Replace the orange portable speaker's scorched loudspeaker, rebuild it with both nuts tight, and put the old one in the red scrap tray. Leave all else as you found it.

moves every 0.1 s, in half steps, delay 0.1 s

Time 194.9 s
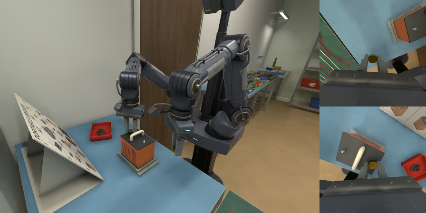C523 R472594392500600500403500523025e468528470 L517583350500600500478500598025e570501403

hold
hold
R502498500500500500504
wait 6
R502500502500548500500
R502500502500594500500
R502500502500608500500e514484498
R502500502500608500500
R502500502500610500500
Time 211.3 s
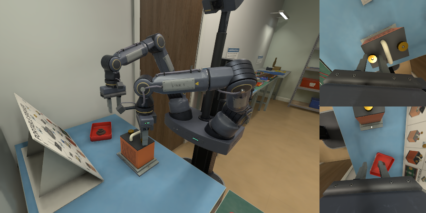C523 R447583421500600500425500434034e493502480 L488594376500600500463500593032e565522373

L502498502500388500500
L502498500500388500500e496490514
L502498500500388500500
L502500500500388500500
L502498500498390500500
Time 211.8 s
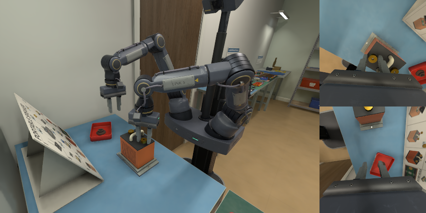C523 R447583421500600500425500434034e493502480 L488594376500600500401500515032e564518378

L502498502498392500500
L502498502500390502500
L502500500500390502500
L502498500500390500500
L502498500500390500500
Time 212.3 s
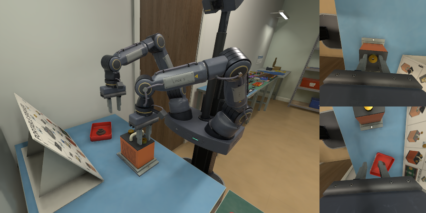C523 R447583421500600500425500434034e493502480 L488594376500600500437500422032e563514384

L502498500500390500500
L502498502500390500500
L502498502500388500500
L502498500500390502500
L502500500500392502500
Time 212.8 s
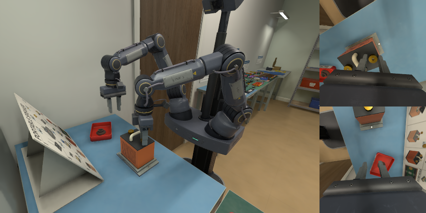C523 R447583421500600500425500434034e493502480 L488594376500600500545500410032e561511393

L504500500500388500500
L502498500500388500500
L502498500500388500500
L502498502500388500500
L502500502500390500500
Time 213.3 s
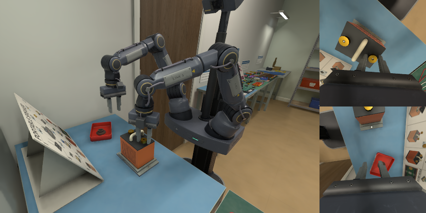C523 R447583421500600500425500434034e493502480 L488594375500600500600500495032e558509400

L502500500500392500500
L504498500500390500500
L504498500498388500500
L502500502498390500500
L502500502500392502500
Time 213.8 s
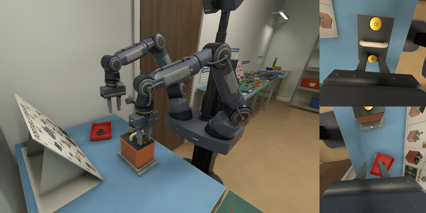C523 R447583421500600500425500434034e493502480 L488594376501600500556500583032e554509408

L502498500500388502500
L502498500500398500500
L502498500500438500500
hold
hold
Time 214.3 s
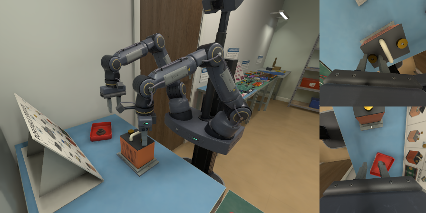C523 R447583421500600500425500434034e493502480 L488594376500600500478500598032e552510414

L502500500500500500488
hold
hold
L504498500
hold
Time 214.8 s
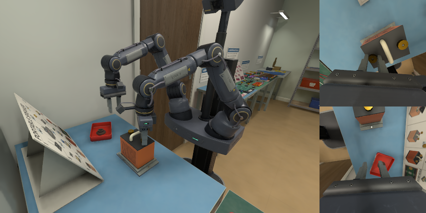C523 R447583421500600500425500434034e493502480 L488594376500600500478500598025e552510414

hold
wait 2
L502498500500546500500
L502498500500592500500
L502498500500608500500
L502498500500610500500
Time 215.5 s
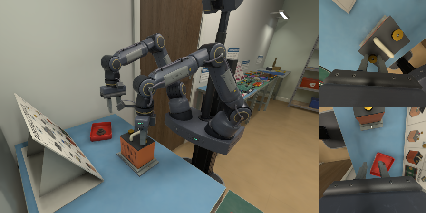C523 R447583421500600500425500434034e493502480 L488594376500600500522500598025e553510411

L502498502500612500500
L502498502500612500500
L502498502500610500500
L502498502500610500500
L502498502500610500500
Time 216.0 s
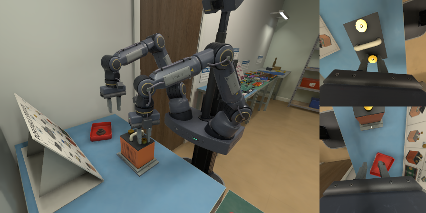C523 R447583421500600500425500434034e493502480 L488594376500600499595500530025e557509403

L502498502502610500500
L502498500502608500500
L502498500500608500500
L502498500500610500500
L502498500500610500500
